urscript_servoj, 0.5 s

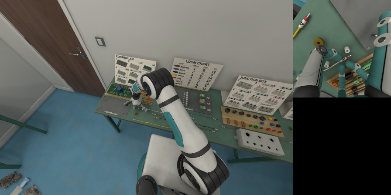R joints -46 58 89 2 32 49, 461 417 877, 0 2 -100, 100 -8 0, 18, tips 0 -17 133, 113 -37 129, 10 14 132, -10 14 133, -113 -37 129. Torso joints 827. Base. Camera 10 208 1760, 53 14 -83, 25 -97 0
servoj([-0.7971, 1.0127, 1.5531, 0.0273, 0.5630, 0.8506])
rq_move(226)
set_thumb([0.000, -0.017, 0.133])
set_index([0.113, -0.037, 0.129])
set_middle([0.010, 0.014, 0.132])
set_ring([-0.010, 0.014, 0.133])
set_little([-0.113, -0.037, 0.129])
set_torso([0.827])
set_base([0.000, 0.000, 0.0000])

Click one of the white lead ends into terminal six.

servoj([-0.7986, 1.0610, 1.5286, 0.0289, 0.5392, 0.8501])
rq_move(225)
set_base([0.000, 0.000, 0.0002])
